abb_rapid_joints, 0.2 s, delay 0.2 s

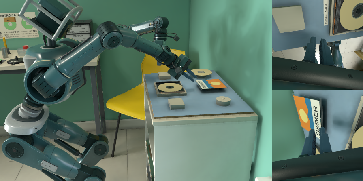R joints 127 -2 -146 72 -77 24 -27, 681 -7 73, 73 18 -66, -64 -16 -75, 10. L joints 104 29 -84 69 -71 101 -152, 535 140 109, -7 -21 -98, -28 -93 22, 10. Torso joints 164. Base. Camera 371 -1278 537, 2 93 -38, 100 -4 -4
T_ROB_R: MoveAbsJ [127.1,-2.4,-145.9,72.2,-77.4,24.4,-27.5], vmax, fine, tool0;
T_ROB_R: g_MoveTo 10.0;
T_ROB_L: MoveAbsJ [103.6,28.7,-83.9,68.9,-71.2,100.9,-152.2], vmax, fine, tool0;
T_ROB_L: g_MoveTo 10.1;
Set_torso [163.8];
Set_base [0.0,0.0,0.0];

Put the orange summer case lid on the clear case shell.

T_ROB_R: MoveAbsJ [125.1,-8.1,-145.6,70.6,-91.3,33.5,-2.4], vmax, fine, tool0;
Set_base [-0.1,0.0,0.0];
